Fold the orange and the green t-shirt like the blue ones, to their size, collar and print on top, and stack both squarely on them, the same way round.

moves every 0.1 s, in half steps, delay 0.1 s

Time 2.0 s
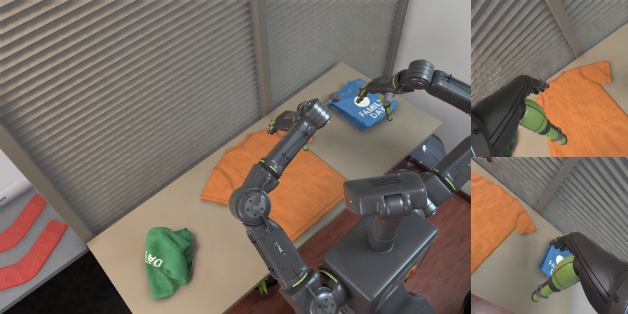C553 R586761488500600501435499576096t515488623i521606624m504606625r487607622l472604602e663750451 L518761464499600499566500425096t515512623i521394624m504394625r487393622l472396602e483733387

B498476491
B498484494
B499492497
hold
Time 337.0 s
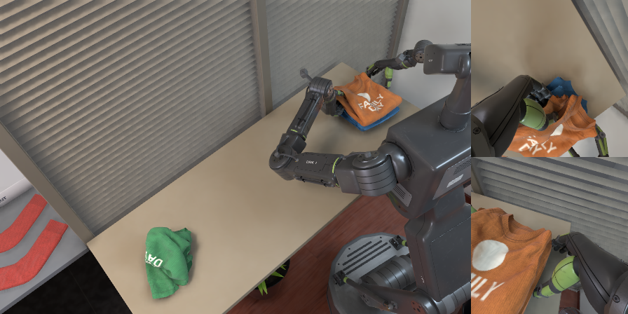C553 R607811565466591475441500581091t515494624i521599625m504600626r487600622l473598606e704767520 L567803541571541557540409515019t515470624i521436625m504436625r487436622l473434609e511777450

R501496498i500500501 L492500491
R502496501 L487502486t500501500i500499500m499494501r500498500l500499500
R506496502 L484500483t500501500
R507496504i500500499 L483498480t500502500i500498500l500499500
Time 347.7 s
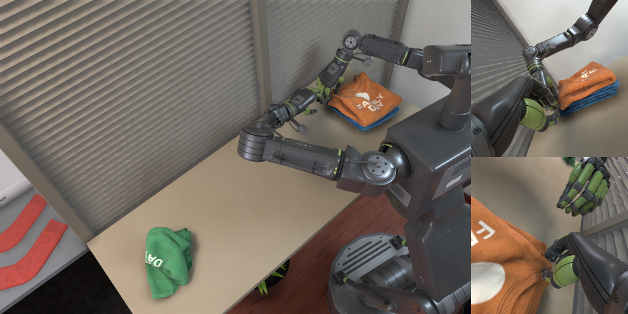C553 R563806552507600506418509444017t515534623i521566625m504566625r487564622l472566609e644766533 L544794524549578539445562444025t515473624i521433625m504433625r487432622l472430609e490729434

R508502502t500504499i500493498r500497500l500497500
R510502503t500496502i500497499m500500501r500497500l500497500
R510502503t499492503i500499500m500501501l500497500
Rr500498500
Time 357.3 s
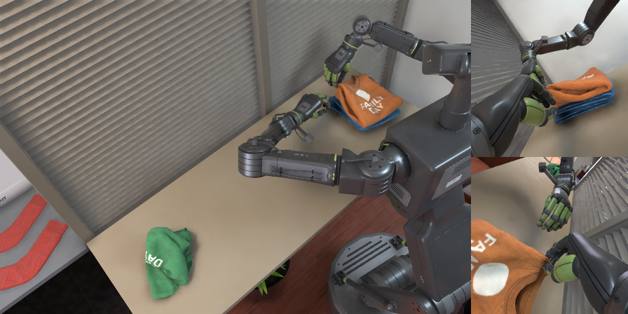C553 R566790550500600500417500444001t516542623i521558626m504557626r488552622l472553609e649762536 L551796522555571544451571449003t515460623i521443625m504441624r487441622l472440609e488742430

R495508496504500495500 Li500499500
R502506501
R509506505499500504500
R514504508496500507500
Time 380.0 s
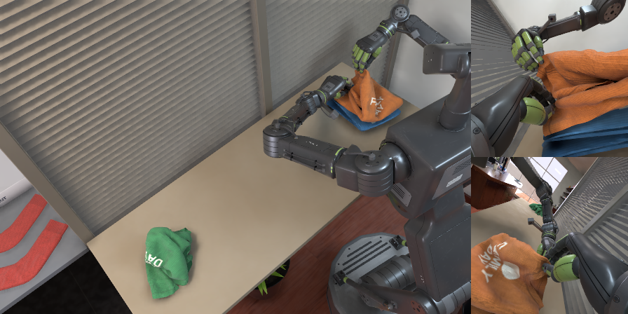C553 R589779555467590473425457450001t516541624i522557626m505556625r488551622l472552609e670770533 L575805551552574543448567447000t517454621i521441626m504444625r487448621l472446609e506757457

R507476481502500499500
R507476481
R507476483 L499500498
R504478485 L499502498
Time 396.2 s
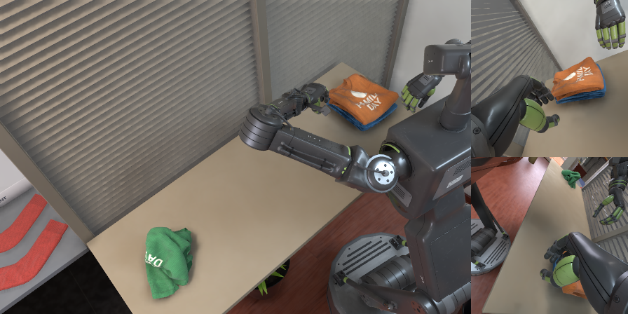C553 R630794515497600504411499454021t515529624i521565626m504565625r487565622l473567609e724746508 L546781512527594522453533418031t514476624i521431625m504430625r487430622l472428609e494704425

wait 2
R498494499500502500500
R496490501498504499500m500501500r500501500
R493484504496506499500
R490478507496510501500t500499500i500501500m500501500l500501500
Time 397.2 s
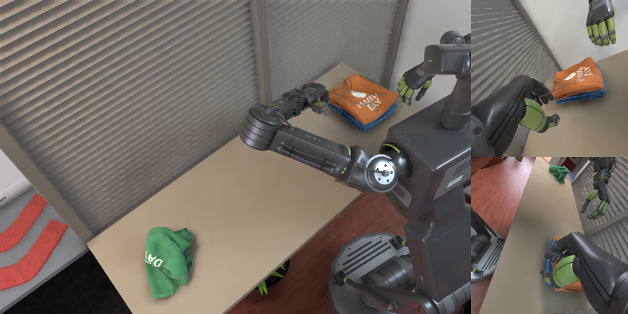C553 R626786519498600498406497467023t515527624i521566626m504566625r487566622l473569609e720750511 L546781512527594522453533418031t514476624i521431625m504430625r487430622l472428609e494704425

R464464523490526499500t500499500e466518530
R462472524490526499500t500499500i500502500
R461480526490526499500r500501500
R461486528488526499500t500498500m500501500r500501500l500501500
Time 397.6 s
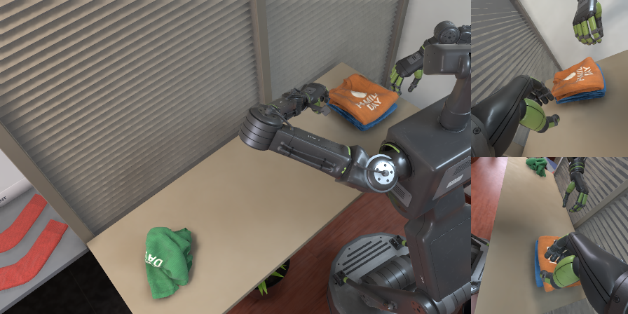C553 R618779524497600491401496486026t515526624i521567626m504568625r487568622l473570609e713754517 L546781512527594522453533418031t514476624i521431625m504430625r487430622l472428609e494704425

R458488530490526499500r500501500
R456488529490526499500i500501500m500502500r500501500l500502500
R454490530490526499500m500501500r500501500
R453490532490528499500t500499500i500502500m500501500r500502500
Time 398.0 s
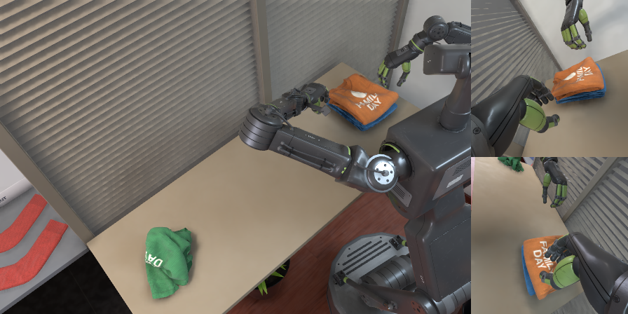C553 R609777531495598483400496506029t515525624i521569626m504569625r487569622l473572609e704758523 L546781512527594522453533418031t514476624i521431625m504430625r487430622l472428609e494704425

R451492534490528499500m500501500
R449492533490526499500t500498500l500501500
R448494535490526499500m500501500
R448492537490526499500i500501500m500502500r500501500l500502500
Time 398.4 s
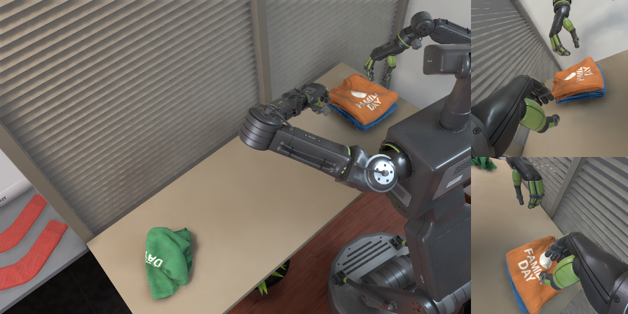C553 R598775539492597475404498526032t514523624i521570626m504570625r487571622l473573609e694760529 L546781512527594522453533418031t514476624i521431625m504430625r487430622l472428609e494704424

R445494538490526499500t501499500m500501500
R445496538492526500500t501499500i500502500m500501500r500501500
R449496533492522498500
R454496529494520498500t500499500m500501500r500501500l500501500
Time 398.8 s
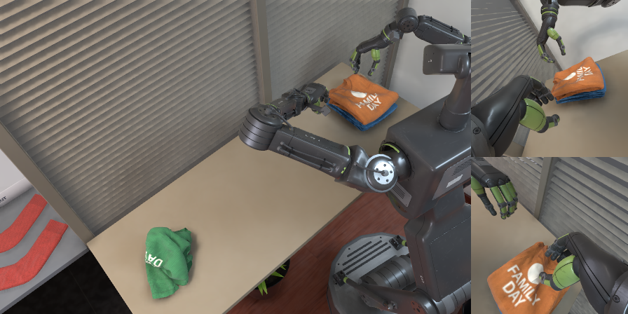C553 R586775548487594470410502544034t515522624i521572626m504572625r487572622l473574609e682761533 L546781512527594522453533418031t514476624i521431625m504430625r487430622l472428609e494704424

R464498523496516501500
R474498518496512501500
R482498512496508499500
R490498507498506499500
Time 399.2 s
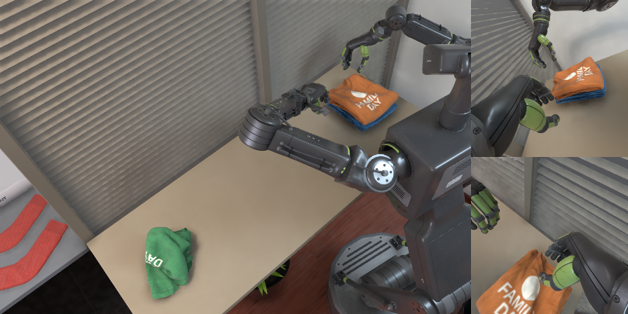C553 R579774552484593467415504553035t515522624i521572626m504572626r487573622l473575609e674761536 L546781512527594522453533418031t514476624i521431625m504430625r487430622l472428609e494704424

R495498503
hold
hold
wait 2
L500494506500496500500
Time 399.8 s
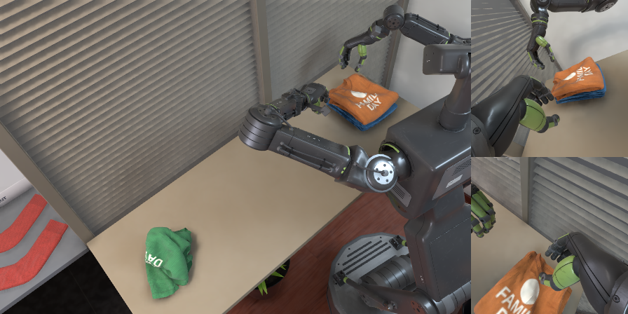C553 R577774554484593467417505555036t515522624i521572626m504572626r487573622l473575609e672761536 L546781512527594522453533418031t514476624i521431625m504430625r487430622l472428609e494704424

L497490518501488496500
L496484530504480495500
L491480539504472493500
L486474548505466491500
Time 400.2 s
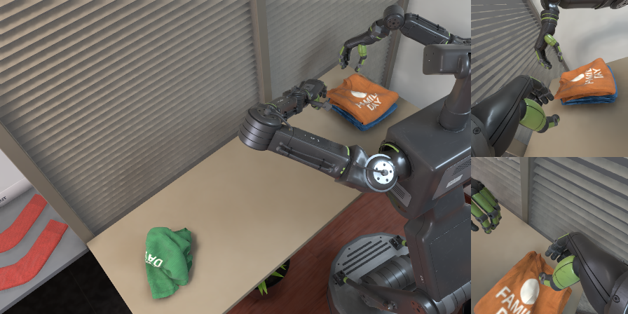C553 R577774554484593467417505555036t515522624i521572626m504572626r487573622l473575609e672761536 L545779516527593525461534415031t514476624i521431625m504430625r487430622l472428609e494705425

L479470552504458487500
L469468549502450484500e488534507
L463472543499446483500e486540506
L457476534493444481500e488540507
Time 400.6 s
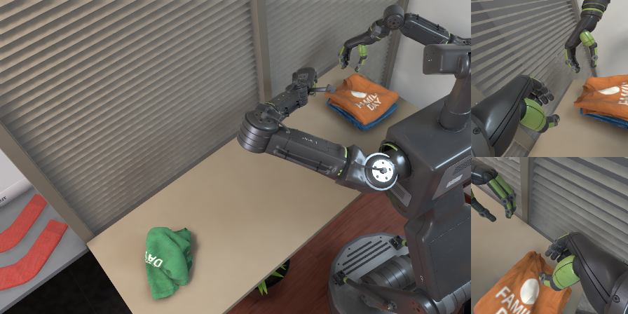C553 R577775554484593467417505555036t515522624i521572626m504572626r487573622l473575609e672761536 L539773529525590536498538408031t514476624i521431625m504430625r487430622l472428609e493709427

L452480522488442478500e490540507
L448488506484440477500e490540505
L450496492479442477500e490538505
L456502479476446476500e493538504
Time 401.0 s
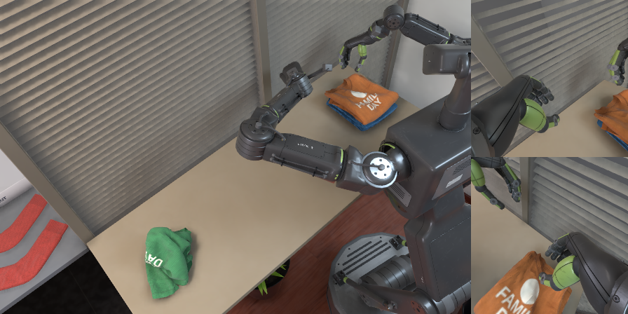C553 R577774554484593467417505555036t515522624i521572626m504572626r487573622l473575609e672761536 L529770533524590537543525413031t514476624i521431625m504430625r487430622l472428609e490718428

L462506466471450477500e493536502
L467508455469454479500e494534500
L474508451469460479500e495532503
L483510449470468481500e496526499
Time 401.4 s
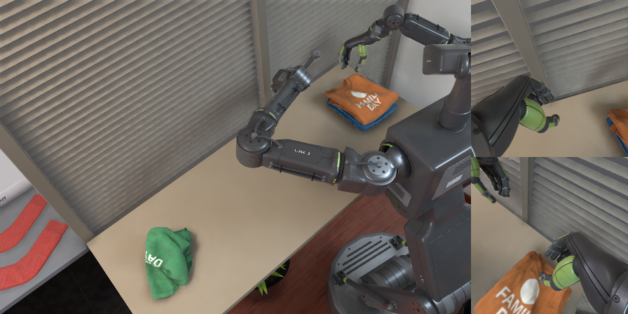C553 R577774554484593467417505555036t515522624i521572626m504572626r487573622l473575609e672761536 L522771527527592528571501429031t514476624i521431625m504430625r487430622l472428609e488726428

L489508451473474484500e496524499
L492504454477480487500e498522499
L496500463480486488500e498516499
L499500473486490492500e499510502
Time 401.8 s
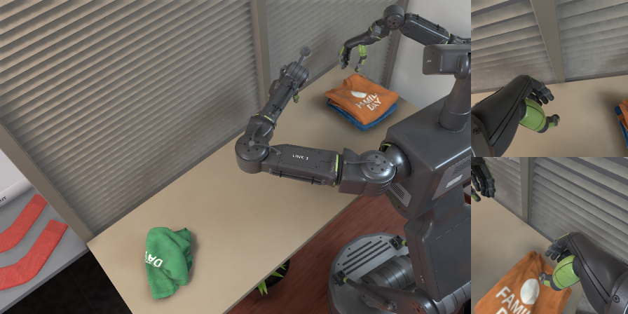C553 R577775554484593467417505555036t515522624i521572626m504572626r487573622l473575609e672761536 L519773515535593514583477449031t514476624i521431625m504430625r487430622l472428609e487731427

L501498484e500506500
Re500498500 L500498492496498499500
hold
L502496501
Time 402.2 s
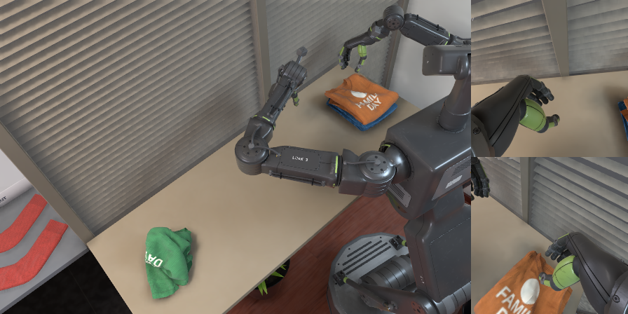C553 R577774554484593467417505555036t515522624i521572626m504572626r487573622l473575609e672761536 L518773512537592511584471454031t514476624i521431625m504430625r487430622l472428609e487732426

hold
hold
hold
L501494498
L501488498
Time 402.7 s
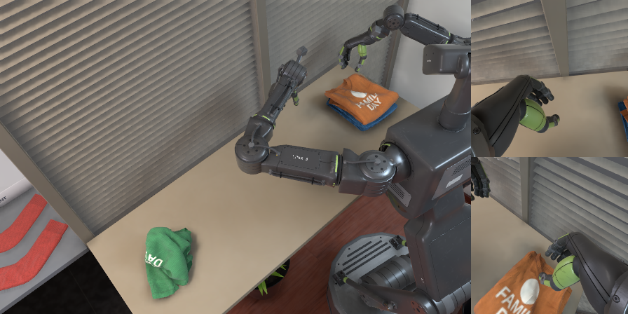C553 R577775554484593467417505555036t515522624i521572626m504572626r487573622l473575609e672760536 L518773512537592510584471454031t514476624i521431625m504430625r487430622l472428609e487732426

hold
hold
hold
hold
B499504501
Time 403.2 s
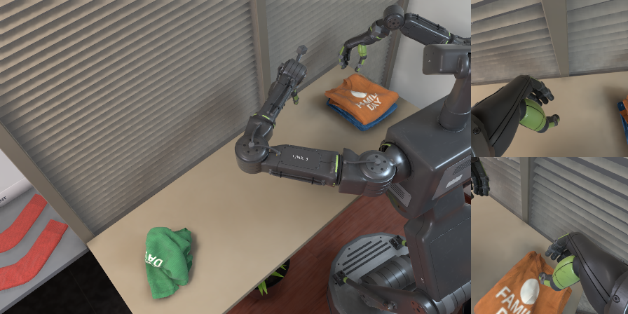C553 R577774554484593467417505555036t515522624i521572626m504572626r487573622l473575609e672760536 L518772512537592510584472454031t514476624i521431625m504430625r487430622l472428609e487731426

B498509502
B498515502
L496498493 B497521503
B495527504
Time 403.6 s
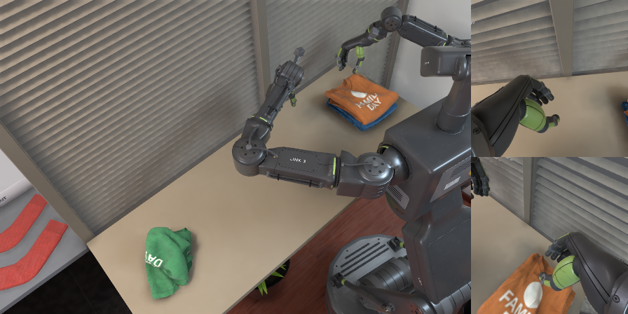C553 R574775551484593467416505555036t515522624i521572626m504572626r487573622l473575609e669760534 L515772509537592510584472454031t514476624i521431625m504430625r487430622l472428609e485731424

B494532505
B494537506
B493542506
B492546507
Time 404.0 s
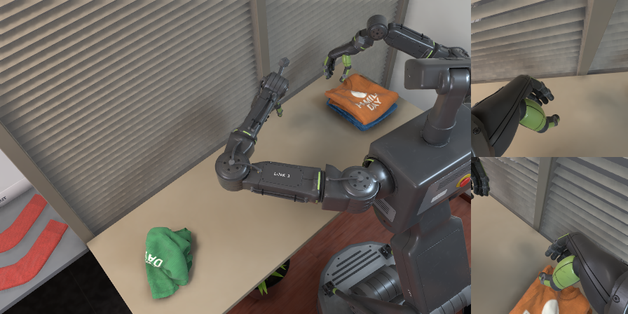C553 R560774541484593467415505553036t515522624i521572626m504572626r487573622l473575609e657760526 L502772498537592511585472456031t514476624i521431625m504430625r487430622l472428609e474731413

B491550508
B490553509
B490557509
B489560509
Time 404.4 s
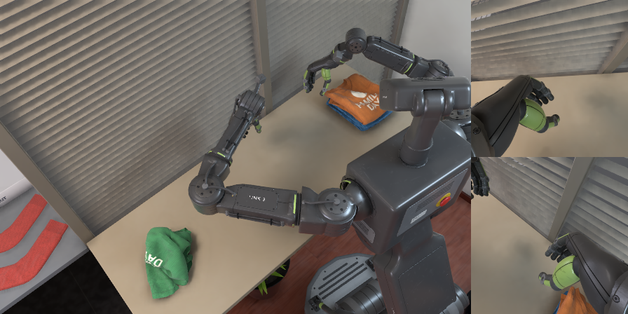C553 R540775525485593466414505551036t515522624i521572626m504572626r487573622l473575609e638760513 L483772481537592512586472458031t514476624i521431625m504430625r487430622l472428609e458731396

B489562509
B489563510
B488565510
B488567510
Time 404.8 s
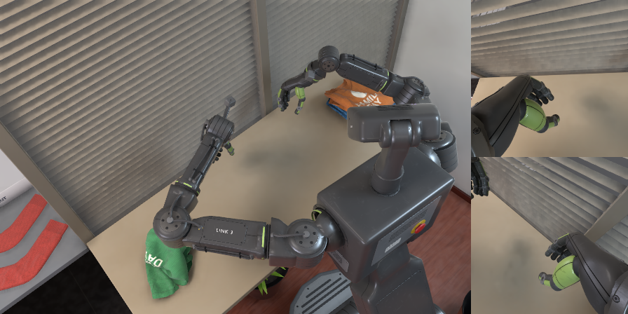C553 R515775505486593466413505549036t515522624i521572626m504572626r487573622l473575609e614760497 L460772459536592513587472460031t514476624i521431625m504430625r487430622l472428609e438731374

B488567510
B488566511
B488565510
B489564510
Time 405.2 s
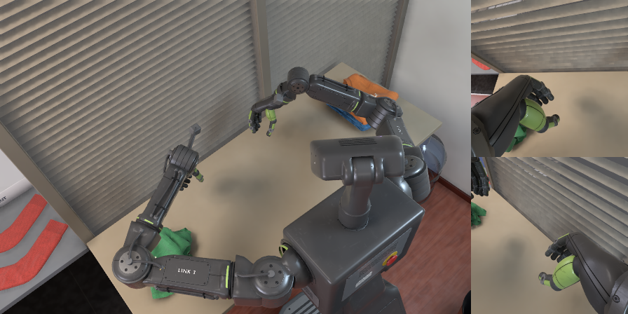C553 R493775486487593465412505546036t515522624i521572626m504572626r487573622l473575609e589760478 L439772438536592514588471462031t514476624i521431625m504430625r487430622l472428609e417731350

B489563510
B489561510
B489558509
B490555508
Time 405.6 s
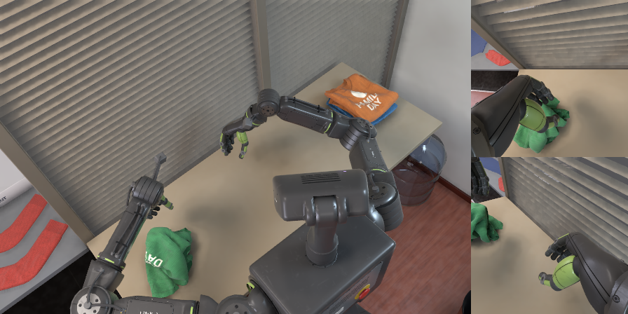C553 R467775462488593465410505543036t515522624i521572626m504572626r487573622l473575609e566760459 L414772412535592515589471465031t514476624i521431625m504430625r487430622l472428609e398731326

B491551507
B492547507
B492543507
B493538506
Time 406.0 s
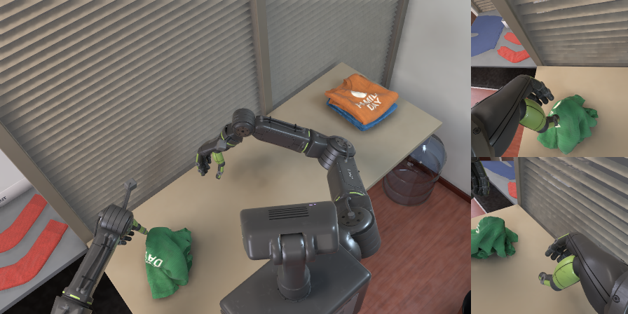C553 R449774444489593465409505541036t515522624i521572626m504572626r487573622l473575609e548760443 L398772393535592516590471467031t514476624i521431625m504430625r487430622l472428609e382731306

B494534505
B495528504
B496523504
B497517503
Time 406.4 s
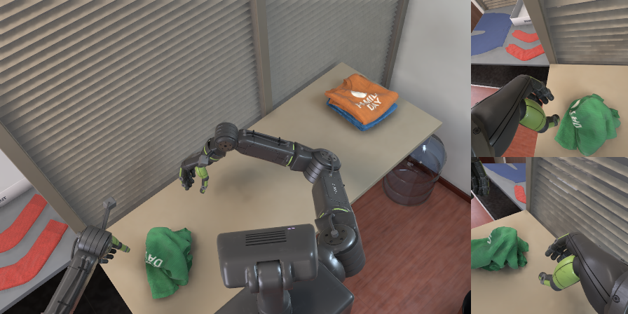C553 R438774432490593465408505540036t515522624i521572626m504572626r487573622l473575609e536760432 L387772381535592517591471469031t514476624i521431625m504430625r487430622l472428609e373731293

B498512502
B499506501
hold
hold
